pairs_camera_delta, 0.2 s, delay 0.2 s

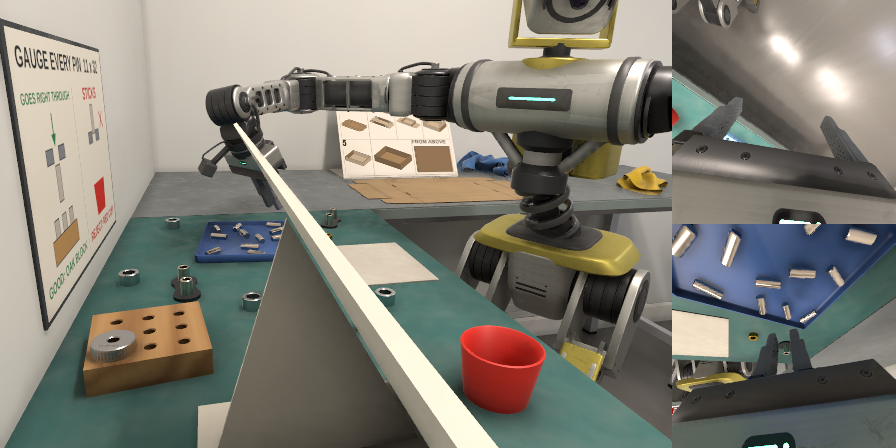R -122 -45 933, 29 75 59, -75 -20 63, 18. L 501 57 346, -3 96 28, 71 22 -67, 110. Base. Camera 1096, 3 -96 -28

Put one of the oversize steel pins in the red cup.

R: position x=+1 y=+22 z=+15 rotation rx=+0.8 ry=+0.4 rz=-0.4 | L: position x=+0 y=+0 z=+0 | base forward=+0 left=+0 turn_left=+0.0
